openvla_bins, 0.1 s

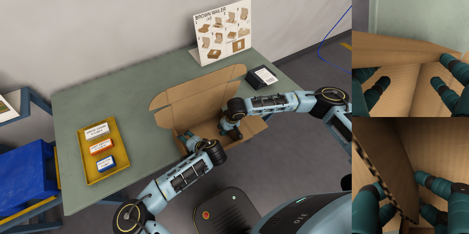R 260 68 813, 9 46 88, -94 34 -8, 0, tips 18 -3 128, 19 11 127, -19 2 128, -19 -11 130. L 50 122 728, -35 2 94, -51 -84 -18, 65, tips 18 44 130, 19 -36 131, -19 -36 131, -19 37 131. Base. Camera 1561, -3 -50 -87

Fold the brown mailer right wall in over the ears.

128 128 128 128 128 128 0 128 128 128 128 128 128 128 128 128 128 128 128 128 127 127 128 128 128 111 127 127 127 128 128 128 128 128 128 128 128 128 128 128 128
